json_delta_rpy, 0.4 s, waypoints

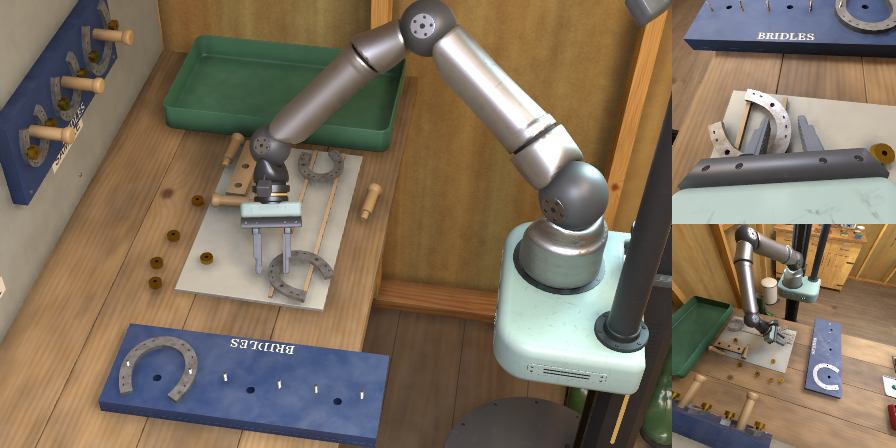R 556 76 35, -15 67 -73, 98 21 0, 39. Base. Camera 193 1322 1373, 14 -71 -69, -98 -19 0

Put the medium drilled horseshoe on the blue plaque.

{"arm": {"position": {"x": -0.2, "y": 0.3, "z": 0.1}, "rotation": {"roll": 0.0, "pitch": 0.0, "yaw": 0.5}, "grip": 0.00}, "base": {"forward": 0.0, "left": 0.1, "turn_left": 0.0}}
